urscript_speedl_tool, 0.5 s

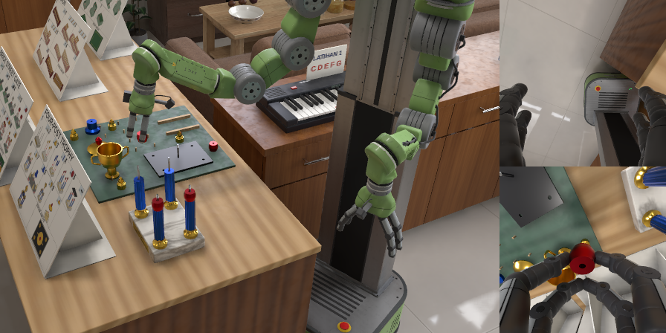R -291 996 1551, -20 98 -1, 6 0 -100, 23, tips 18 -20 146, 18 20 146, -18 5 145, -18 -5 146. L 346 1048 1196, 0 100 0, -78 0 63, 126, tips 18 74 147, 18 -74 147, -18 -74 147, -18 74 147. Base. Camera 1956, 2 58 82, 100 -4 0

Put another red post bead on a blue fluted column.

speedl(in_tool([-0.015, 0.218, -0.075, -0.11, -0.06, -0.58]), a=5) # right
rq_move(238) # right
set_thumb([0.000, 0.000, 0.000]) # right
set_index([0.000, 0.000, 0.000]) # right
set_middle([0.000, 0.000, 0.000]) # right
set_ring([0.000, 0.000, 0.000]) # right
speedl(in_tool([0.000, -0.001, 0.000, 0.00, 0.00, 0.00]), a=5) # left
rq_move(0) # left
set_thumb([0.000, 0.000, 0.000]) # left
set_index([0.000, 0.000, 0.000]) # left
set_middle([0.000, 0.000, 0.000]) # left
set_ring([0.000, 0.000, 0.000]) # left
set_base([0.000, 0.000, 0.000])
